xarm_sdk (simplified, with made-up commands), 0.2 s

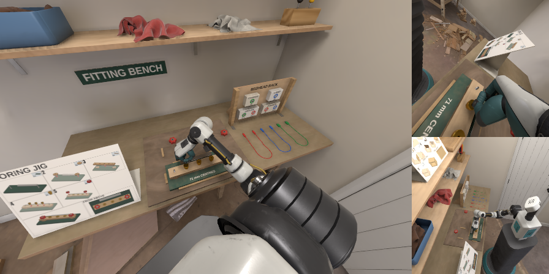R 406 -243 112, 0 0 -100, 36 93 0, 0, tips 30 50 86, 18 44 123, 6 44 77, -10 40 70, -23 38 67. Base. Head -42 46. Camera 50 -59 699, 51 -46 -72, -68 -74 0
arm.set_servo_cartesian([406.4, -243.4, 111.6, 179.8, -0.1, 158.7])
arm.set_gripper_position(0)
arm.move_thumb(29.9, 50.4, 85.6)
arm.move_index(17.8, 44.1, 123.2)
arm.move_middle(6.0, 43.7, 76.6)
arm.move_ring(-9.9, 40.0, 70.3)
arm.move_little(-22.8, 38.5, 66.8)
base.move(0.0, 0.0, 0.0)
head.move(-42.5, 46.3)

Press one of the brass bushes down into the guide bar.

arm.set_servo_cartesian([406.4, -243.2, 111.6, 179.8, -0.1, 158.7])
arm.move_thumb(23.9, 46.4, 82.6)
arm.move_index(16.8, 49.1, 124.2)
arm.move_middle(5.9, 43.3, 74.1)
arm.move_ring(-9.9, 40.0, 66.3)
arm.move_little(-21.8, 37.5, 60.8)
base.move(0.0, -0.1, 0.0)
